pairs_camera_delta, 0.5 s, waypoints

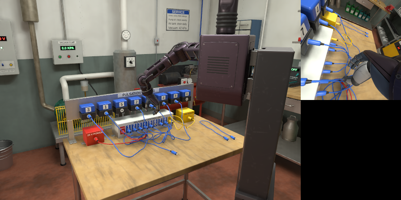R 1 64 1273, -29 87 39, 96 27 11, 28, tips 13 19 104, 18 60 105, 4 60 105, -11 60 102, -23 62 92. Base. Camera 1414, 0 -96 -28

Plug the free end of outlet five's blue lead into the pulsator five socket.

position x=+45 y=+43 z=-38 rotation rx=-2.3 ry=+40.9 rz=+6.4 grip=-1 thumb thumb_x=+0 thumb_y=+0 thumb_z=+0 index index_x=+0 index_y=+0 index_z=+0 middle middle_x=+0 middle_y=+0 middle_z=+0 ring ring_x=+0 ring_y=+0 ring_z=+0 little little_x=-1 little_y=-1 little_z=+0 | base forward=+0 left=+0 turn_left=+0.0
